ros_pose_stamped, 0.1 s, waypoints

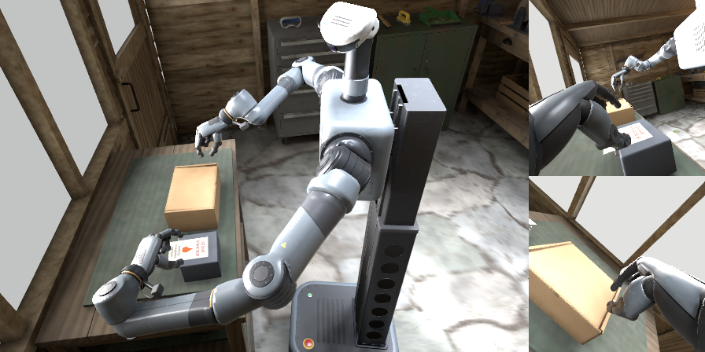R 518 -134 180, 24 8 -97, 91 33 26, 9, tips 17 28 123, 25 64 125, 6 44 75, -13 41 66. L 499 280 155, -37 -63 -68, -22 77 -60, 35, tips 17 -11 124, 27 -81 125, 6 -44 74, -13 -40 67. Base. Camera 142 878 893, 13 -77 -62, -99 -12 -7
right_pose: {position: {x: 0.5183, y: -0.1343, z: 0.1803}, orientation: {x: 0.567, y: 0.813, z: 0.103, w: 0.078}}
right_gripper: {position: 0.0088}
right_thumb: {thumb_x: 0.0170, thumb_y: 0.0285, thumb_z: 0.1235}
right_index: {index_x: 0.0250, index_y: 0.0639, index_z: 0.1249}
right_middle: {middle_x: 0.0056, middle_y: 0.0438, middle_z: 0.0747}
right_ring: {ring_x: -0.0132, ring_y: 0.0407, ring_z: 0.0663}
left_pose: {position: {x: 0.4995, y: 0.2797, z: 0.1549}, orientation: {x: 0.042, y: -0.915, z: 0.336, w: 0.220}}
left_gripper: {position: 0.0348}
left_thumb: {thumb_x: 0.0168, thumb_y: -0.0112, thumb_z: 0.1242}
left_index: {index_x: 0.0267, index_y: -0.0811, index_z: 0.1252}
left_middle: {middle_x: 0.0056, middle_y: -0.0439, middle_z: 0.0744}
left_ring: {ring_x: -0.0131, ring_y: -0.0405, ring_z: 0.0666}
base: {forward: 0.0000, left: 0.0000, turn_left: 0.000}

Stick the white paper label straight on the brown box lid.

right_pose: {position: {x: 0.5239, y: -0.1339, z: 0.1771}, orientation: {x: 0.568, y: 0.813, z: 0.101, w: 0.075}}
right_thumb: {thumb_x: 0.0163, thumb_y: 0.0286, thumb_z: 0.1241}
right_index: {index_x: 0.0246, index_y: 0.0638, index_z: 0.1250}
right_ring: {ring_x: -0.0132, ring_y: 0.0407, ring_z: 0.0664}
left_pose: {position: {x: 0.5049, y: 0.2804, z: 0.1528}, orientation: {x: 0.044, y: -0.914, z: 0.335, w: 0.223}}
left_gripper: {position: 0.0349}
left_thumb: {thumb_x: 0.0168, thumb_y: -0.0105, thumb_z: 0.1242}
left_index: {index_x: 0.0271, index_y: -0.0812, index_z: 0.1252}
left_middle: {middle_x: 0.0056, middle_y: -0.0439, middle_z: 0.0742}
left_ring: {ring_x: -0.0133, ring_y: -0.0406, ring_z: 0.0661}
base: {forward: 0.0529, left: 0.0000, turn_left: -0.001}
